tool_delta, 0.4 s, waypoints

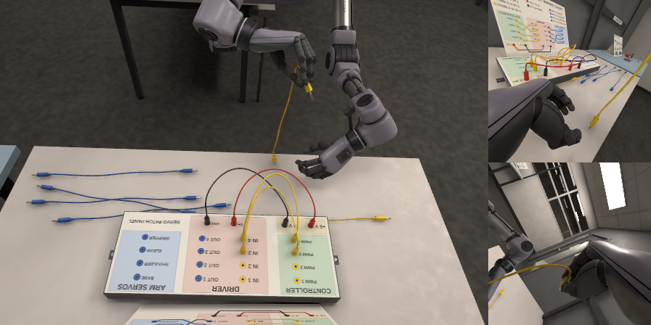R 147 450 573, 52 69 -51, 84 -52 15, 0, tips 15 37 125, 21 57 127, 5 48 122, -11 48 122, -28 49 109. L 208 758 606, -63 66 40, 46 -9 88, 35, tips 15 -21 124, 23 -71 125, 5 -72 125, -13 -72 122, -33 -73 109. Base. Camera 839, 3 79 61, 100 -4 0

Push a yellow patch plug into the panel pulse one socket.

R500500500500500500499t505522492i498475489m500500500r500500500l500500500 L491497502495472519493t500492499i500504499m500503499r500502500l500501500 B500500500
